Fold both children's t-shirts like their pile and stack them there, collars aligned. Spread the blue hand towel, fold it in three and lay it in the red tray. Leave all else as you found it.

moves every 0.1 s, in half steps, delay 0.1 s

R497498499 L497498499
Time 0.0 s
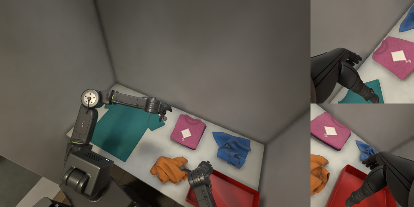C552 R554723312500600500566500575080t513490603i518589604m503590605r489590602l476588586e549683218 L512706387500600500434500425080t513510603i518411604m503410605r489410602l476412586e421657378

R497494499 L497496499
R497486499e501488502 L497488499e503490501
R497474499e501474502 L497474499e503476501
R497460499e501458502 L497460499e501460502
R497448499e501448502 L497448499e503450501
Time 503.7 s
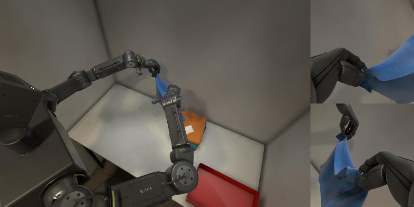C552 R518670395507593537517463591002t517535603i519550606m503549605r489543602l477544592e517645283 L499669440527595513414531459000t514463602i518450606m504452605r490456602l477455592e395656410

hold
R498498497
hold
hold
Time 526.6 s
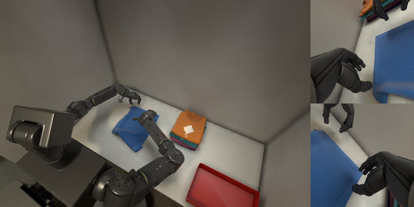C552 R486748409503599510526489596033t513516605i518562605m503562605r489563602l477565592e517700317 L458751446503600501401503484036t512485605i517437605m503436605r490436602l476434592e381699392

hold
hold
R506498506 L500498496500492500500
R511500514498502501500 L500498496500484500500l500501500
R519502526496502500500 L499500494500474500500
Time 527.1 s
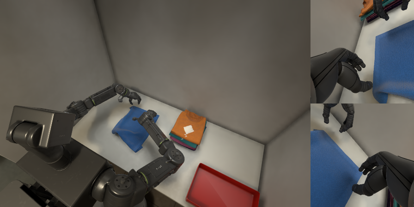C552 R486748409503599510526490596033t513516605i518562605m503562605r489563602l477565592e517700317 L458750446503600501401503484036t512485605i517437605m503436605r490436602l476434592e381699392

R521504534494504501500 L499502494500466500500t500499500i500501500m500501500r500501500
R523506537494504501500 L497506495500462500500
R525510536497506502500 L499506494502460499500
R523514533497506502500 L499508494502462499500
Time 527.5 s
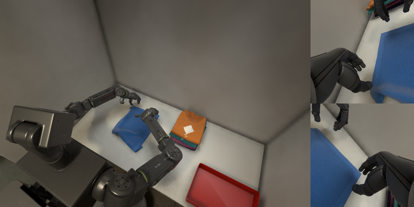C552 R490749415502600507528493596033t513516605i518562605m503562605r489563602l477565592e515698321 L458751446503600501406503466034t512484605i517437605m503437605r490437602l476435592e377700391

R522518528496506500500 L499510494500464500500
R519518526497506499500 L500512496500464500500
R518520524498506501500 L500514496500466500500
R515522521500508500500 L500516496500466500500
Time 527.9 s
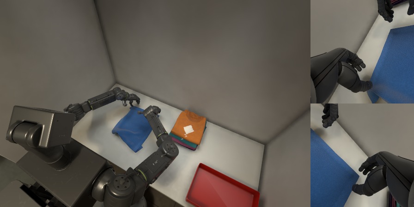C552 R494752421501600504531496595033t513516605i518562605m503562605r489563602l477565592e510698325 L457753445503600502416503446034t513484605i517437605m503437605r490437602l476435592e375703390

R512524519500508500500 L500518496500468500500
R510526515500508500500 L500522496500470500500
R507528512500508500500 L501526497500472500500
R505528508500506500500 L501526497502478499500
